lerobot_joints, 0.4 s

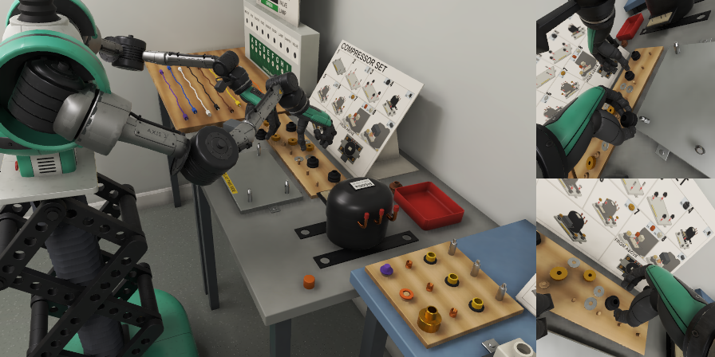R joints 60 9 -56 68 20 -73 47, 635 -7 879, 0 0 -100, 100 0 0, 45, tips 15 17 124, 24 77 125, 6 77 125, -10 40 66, -21 39 59. L joints 53 46 -59 103 53 -59 15, 524 114 876, 0 0 -100, -81 58 1, 25, tips 15 -25 124, 24 -66 125, 6 -65 125, -10 -43 56, -22 -42 51. Torso joints 276. Base. Camera 127 -993 1485, 30 78 -55, 93 -36 -1
{"right_j1.pos": 60.1, "right_j2.pos": 8.5, "right_j3.pos": -55.5, "right_j4.pos": 68.5, "right_j5.pos": 20.4, "right_j6.pos": -72.9, "right_j7.pos": 47.4, "right_grip.pos": 47, "right_thumb_x.pos": 15.0, "right_thumb_y.pos": 16.8, "right_thumb_z.pos": 124.4, "right_index_x.pos": 23.6, "right_index_y.pos": 76.9, "right_index_z.pos": 125.0, "right_middle_x.pos": 6.3, "right_middle_y.pos": 77.0, "right_middle_z.pos": 125.1, "right_ring_x.pos": -9.6, "right_ring_y.pos": 40.4, "right_ring_z.pos": 65.9, "right_little_x.pos": -21.1, "right_little_y.pos": 38.6, "right_little_z.pos": 59.5, "left_j1.pos": 53.2, "left_j2.pos": 46.0, "left_j3.pos": -59.0, "left_j4.pos": 103.3, "left_j5.pos": 53.5, "left_j6.pos": -58.8, "left_j7.pos": 15.1, "left_grip.pos": 26, "left_thumb_x.pos": 15.1, "left_thumb_y.pos": -25.4, "left_thumb_z.pos": 124.2, "left_index_x.pos": 24.0, "left_index_y.pos": -66.4, "left_index_z.pos": 124.9, "left_middle_x.pos": 5.7, "left_middle_y.pos": -65.1, "left_middle_z.pos": 125.0, "left_ring_x.pos": -10.1, "left_ring_y.pos": -43.3, "left_ring_z.pos": 55.7, "left_little_x.pos": -21.8, "left_little_y.pos": -41.9, "left_little_z.pos": 51.2, "t1.pos": 276.5, "forward.pos": 0.0, "left.pos": 0.0, "turn_left.pos": 0.0}

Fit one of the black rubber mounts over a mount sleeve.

{"right_j1.pos": 60.1, "right_j2.pos": 8.6, "right_j3.pos": -55.5, "right_j4.pos": 68.6, "right_j5.pos": 20.4, "right_j6.pos": -72.9, "right_j7.pos": 47.4, "right_grip.pos": 46, "right_thumb_x.pos": 15.3, "right_thumb_y.pos": 17.3, "right_thumb_z.pos": 124.3, "right_index_x.pos": 23.6, "right_index_y.pos": 76.5, "right_index_z.pos": 125.3, "right_middle_x.pos": 6.3, "right_middle_y.pos": 77.3, "right_middle_z.pos": 125.1, "right_ring_x.pos": -9.7, "right_ring_y.pos": 40.1, "right_ring_z.pos": 65.8, "right_little_x.pos": -20.8, "right_little_y.pos": 38.6, "right_little_z.pos": 59.5, "left_j1.pos": 52.6, "left_j2.pos": 45.6, "left_j3.pos": -59.3, "left_j4.pos": 105.0, "left_j5.pos": 51.7, "left_j6.pos": -59.4, "left_j7.pos": 17.2, "left_grip.pos": 11, "left_thumb_x.pos": 14.8, "left_thumb_y.pos": -36.4, "left_thumb_z.pos": 121.5, "left_index_x.pos": 23.5, "left_index_y.pos": -62.9, "left_index_z.pos": 124.0, "left_middle_x.pos": 5.6, "left_middle_y.pos": -58.5, "left_middle_z.pos": 122.4, "left_ring_x.pos": -10.4, "left_ring_y.pos": -42.7, "left_ring_z.pos": 55.6, "left_little_x.pos": -21.2, "left_little_y.pos": -41.1, "left_little_z.pos": 51.9, "t1.pos": 276.5, "forward.pos": 0.1, "left.pos": 0.2, "turn_left.pos": 0.0}
